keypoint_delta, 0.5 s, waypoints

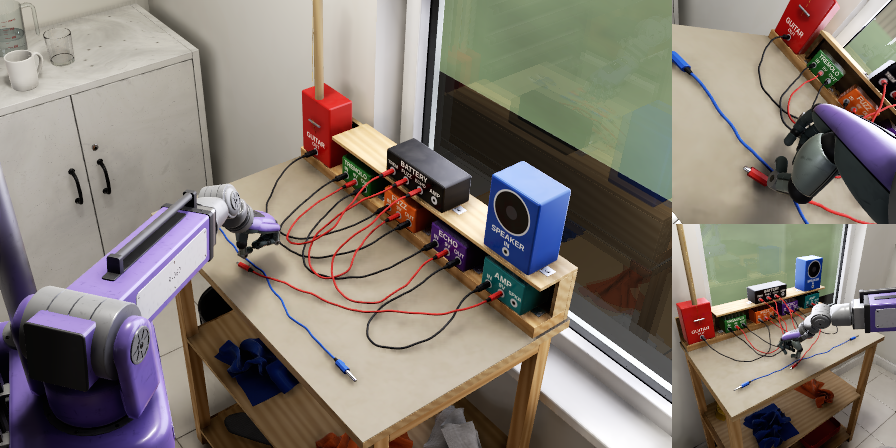R -177 1177 1451, -3 100 1, 62 1 78, 4, tips 18 31 104, 18 64 105, 6 36 87, -9 32 79, -18 32 70. Base. Camera 2053, 0 61 80, 100 0 0

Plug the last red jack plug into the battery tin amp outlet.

R501509498504501505498501499t499500499i500500500m500500500r500500499l500500500
